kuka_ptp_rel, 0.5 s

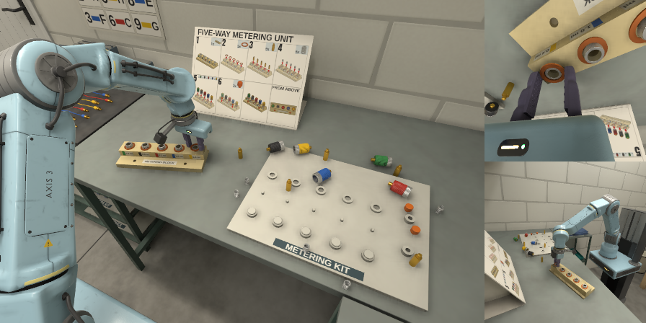R joints -30 42 -27 89 5 63 -22, 613 121 61, 1 0 -100, 0 100 0, 33. Torso joints 446. Base. Camera 118 -313 599, 63 33 -70, 42 -91 -5

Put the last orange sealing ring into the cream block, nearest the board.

PTP_REL {A1 0.11, A2 0.50, A3 0.26, A4 0.39, A5 0.62, A6 -1.06, A7 0.12}
GRIP(30.5)
